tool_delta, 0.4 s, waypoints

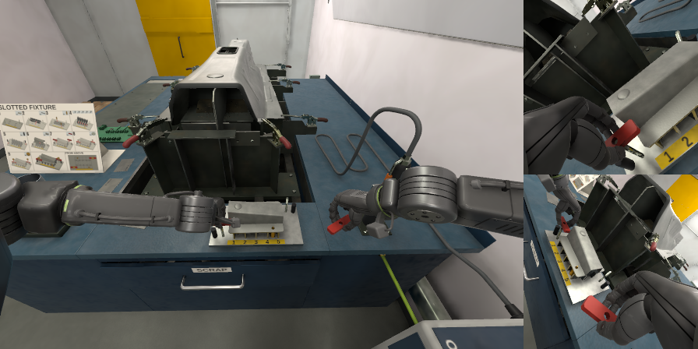R 188 391 285, 0 100 0, -49 0 87, 15, tips 12 25 104, 19 53 106, 6 53 105, -8 36 47, -18 36 43. L -124 484 359, -1 100 6, 1 6 -100, 15, tips 13 -25 105, 20 -53 106, 6 -52 105, -9 -36 47, -18 -35 42. Base. Head 0 40. Camera 1329, 0 65 76, 100 0 0

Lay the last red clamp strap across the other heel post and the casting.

R500500500500500501485t502517494i499491497m500493497r500498501l500500500 L500501511500500500486t501483494i499506498m499511495r500500500l500500500 B500500500 E501500
